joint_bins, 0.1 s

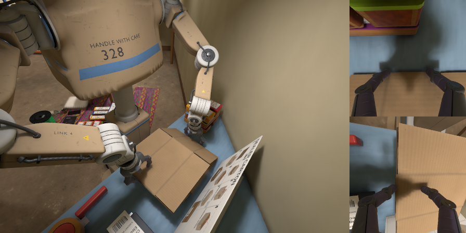R joints 80 33 -119 104 -44 -10 65, 322 -177 134, 0 26 -97, -1 97 26, 52, tips 0 -32 146, 0 36 147. L joints 63 1 -122 57 -61 -13 -25, 343 192 19, -1 22 -98, 100 1 0, 78, tips 0 48 146, 0 -47 146. Torso joints 722. Base. Camera 579 -340 741, -42 58 -70, 76 64 7

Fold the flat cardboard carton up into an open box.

128 128 128 128 128 128 128 102 128 127 128 128 128 128 128 128 128 128 128 128 128 159 128 128 128 128 128 128 128 128 128 128
